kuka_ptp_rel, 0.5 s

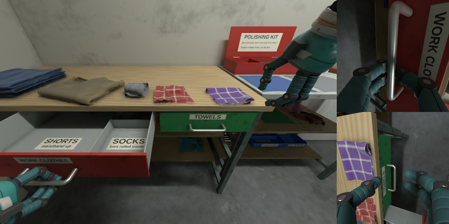R joints 103 76 -108 114 74 -50 -116, 499 -273 919, 37 2 -93, -93 -5 -37, 40, tips 0 -29 145, 12 28 146, -12 28 147. L joints 44 71 -101 119 -32 -64 -56, 374 318 719, 80 1 -60, 60 -1 80, 0, tips 0 2 143, 12 0 145, -12 -1 144. Torso joints 480. Base. Head 0 33. Camera 199 0 1054, 84 0 -55, 0 -100 0

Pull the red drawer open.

R: PTP_REL {A1 -0.30, A2 -0.29, A3 -0.11, A4 -0.33, A5 0.07, A6 0.20, A7 -0.11}
R: GRIP(40.3)
L: PTP_REL {A1 -2.69, A2 0.57, A3 -2.76, A4 2.57, A5 -4.72, A6 -3.25, A7 1.54}
SET_torso({t1 0.9})
